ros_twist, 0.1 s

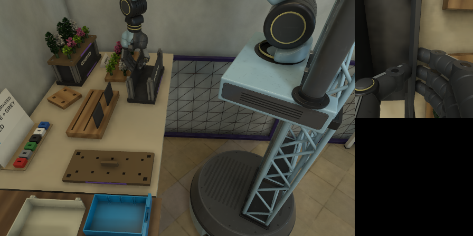R 663 21 913, 8 4 -100, 92 39 9, 1, tips 0 -14 176, 30 10 178, 0 10 178, -30 10 178. Base. Camera 10 777 1521, 35 -62 -70, -87 -49 0

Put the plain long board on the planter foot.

twist: {linear: {x: 0.000, y: 0.000, z: 0.000}, angular: {x: 0.00, y: 0.00, z: 0.00}}
gripper: {position: 0.004}
thumb: {thumb_x: 0.000, thumb_y: -0.016, thumb_z: 0.001}
index: {index_x: 0.000, index_y: 0.000, index_z: 0.000}
middle: {middle_x: 0.000, middle_y: 0.010, middle_z: -0.001}
ring: {ring_x: 0.000, ring_y: 0.000, ring_z: 0.000}
cmd_vel: {linear: {x: 0.000, y: 0.000}, angular: {z: 0.00}}
